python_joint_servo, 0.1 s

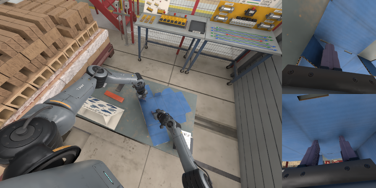R joints 38 1 -72 50 -27 -21 38, 510 131 21, 29 51 -81, -87 49 0, 50. L joints 63 37 -102 61 -47 2 12, 530 292 36, 7 -18 -98, 97 -21 10, 0. Torso joints 629. Base. Head 41 62. Camera 209 42 894, 35 31 -88, 66 -75 0
right.servo_j([0.662, 0.013, -1.249, 0.878, -0.466, -0.368, 0.660])
right.gripper.move(0.050)
left.servo_j([1.098, 0.643, -1.788, 1.071, -0.818, 0.032, 0.217])
left.gripper.move(0.000)
torso.move(0.629)
base.move(0.000, 0.000, 0.000)
head.move(0.720, 1.081)

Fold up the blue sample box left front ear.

right.servo_j([0.659, 0.002, -1.256, 0.851, -0.454, -0.359, 0.651])
left.servo_j([1.088, 0.571, -1.807, 1.028, -0.913, 0.027, 0.264])
